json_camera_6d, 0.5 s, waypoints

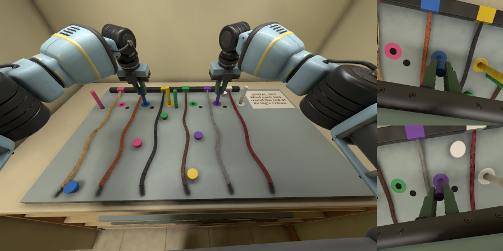R 138 -154 559, -2 57 82, 99 -9 8, 15. L -207 -151 558, 1 52 85, 100 3 -2, 15. Base. Head -3 47. Camera 1194, 0 -68 -73
{"right": {"position": [0.138, -0.154, 0.559], "rotation": [-0.119, -0.815, 0.567, 0.993, -0.088, 0.082], "gripper": 0.015}, "left": {"position": [-0.207, -0.151, 0.558], "rotation": [0.036, -0.852, 0.522, 0.999, 0.027, -0.024], "gripper": 0.015}, "base": [0.000, 0.000, 0.000], "head": [-0.052, 0.822]}

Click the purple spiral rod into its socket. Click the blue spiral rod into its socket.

{"right": {"position": [0.138, -0.154, 0.559], "rotation": [-0.119, -0.815, 0.568, 0.993, -0.089, 0.081], "gripper": 0.034}, "left": {"position": [-0.207, -0.151, 0.558], "rotation": [0.036, -0.851, 0.524, 0.999, 0.028, -0.023], "gripper": 0.034}, "base": [0.000, 0.000, 0.000], "head": [-0.054, 0.819]}
